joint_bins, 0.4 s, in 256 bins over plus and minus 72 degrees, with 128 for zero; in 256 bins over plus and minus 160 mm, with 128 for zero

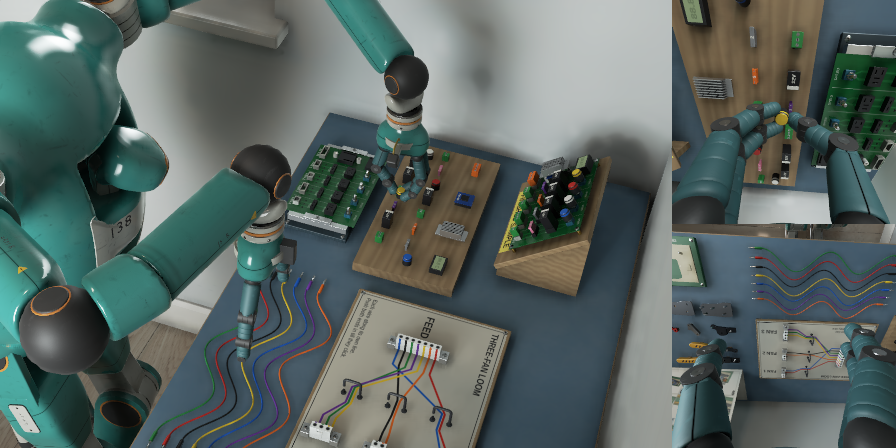R joints 93 66 -66 113 103 -95 -22, 401 -179 260, 0 0 -100, 0 100 0, 126, tips 0 -75 146, 12 74 147, -12 74 147. L joints 94 68 -107 88 102 -59 30, 505 331 76, 4 0 -100, -99 9 -4, 5, tips 0 12 146, 12 -12 147, -12 -8 146. Torso joints 486. Base. Camera 691 -1154 1357, -14 72 -68, 97 24 5

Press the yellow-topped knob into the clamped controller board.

127 127 127 127 128 128 127 255 128 128 128 128 128 128 128 128 128 125 148 124 146 122 133 125 0 128 128 128 128 128 128 128 128 128 129 128 128 128
